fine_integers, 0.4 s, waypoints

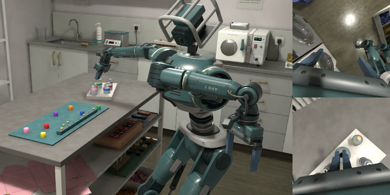R 237 -842 90, 25 -39 -88, -84 -54 0, 10. L 164 571 203, 0 0 -100, 0 -100 0, 110. Base. Camera 817 1320 706, -38 -87 -32, -92 39 4
23721,-84194,8977,24916,-13722,6220,953,16368,57101,20336,31413,-2,0,11000,0,0,0

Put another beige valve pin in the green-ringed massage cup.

23759,-84186,8965,24922,-13719,6225,2853,16368,57105,20318,31415,-2,-3,11000,-13,-14,-1
